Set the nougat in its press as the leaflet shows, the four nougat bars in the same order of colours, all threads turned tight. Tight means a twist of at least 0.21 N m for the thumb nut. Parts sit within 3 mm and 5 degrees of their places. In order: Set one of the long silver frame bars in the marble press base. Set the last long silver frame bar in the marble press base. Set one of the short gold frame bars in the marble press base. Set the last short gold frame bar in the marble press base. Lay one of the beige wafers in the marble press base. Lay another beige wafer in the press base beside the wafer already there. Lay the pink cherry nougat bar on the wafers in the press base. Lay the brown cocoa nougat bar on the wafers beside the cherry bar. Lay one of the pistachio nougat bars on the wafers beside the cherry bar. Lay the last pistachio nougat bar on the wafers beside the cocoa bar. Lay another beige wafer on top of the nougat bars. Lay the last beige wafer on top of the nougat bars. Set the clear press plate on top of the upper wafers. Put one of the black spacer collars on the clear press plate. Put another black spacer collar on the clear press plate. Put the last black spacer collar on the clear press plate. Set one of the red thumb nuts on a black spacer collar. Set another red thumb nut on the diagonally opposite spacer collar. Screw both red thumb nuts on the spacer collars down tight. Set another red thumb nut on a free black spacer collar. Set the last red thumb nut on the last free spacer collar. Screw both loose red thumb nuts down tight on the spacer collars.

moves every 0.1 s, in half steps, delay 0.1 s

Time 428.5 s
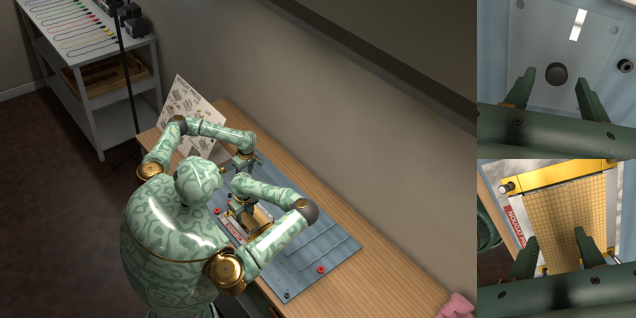C546 R511859514510599505580489559050e555783463 L511867578500600500422500437055e439804590

R498510498 L500514498500502500500
R498518498 L498528500
R498522498 L498530500500502500500
R498518498 L500524500
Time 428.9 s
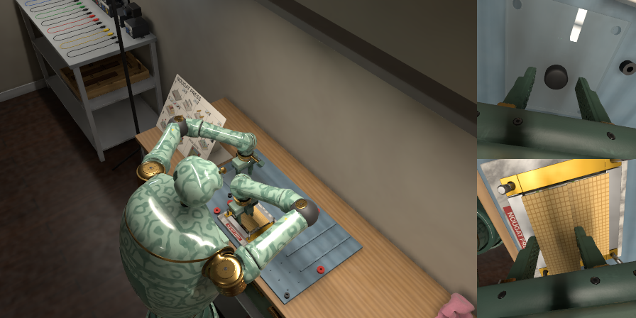C546 R511862514509599505580489559050e555784464 L510870578500600500421500438055e440805589

R500510498 L500512498
hold
hold
R498498500500500500506 L500500500500500500467
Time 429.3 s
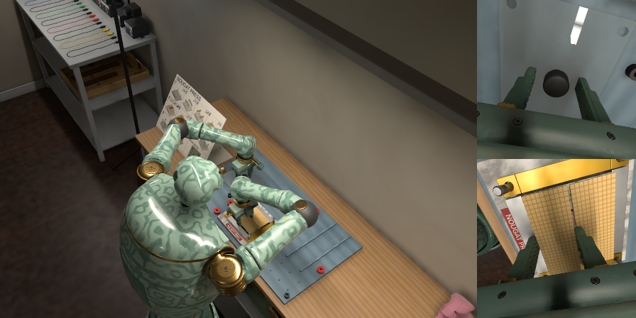C546 R511864514509599505580489559050e556786464 L510874578500600500421500439055e440807589

hold
R500500498
R500500498
hold
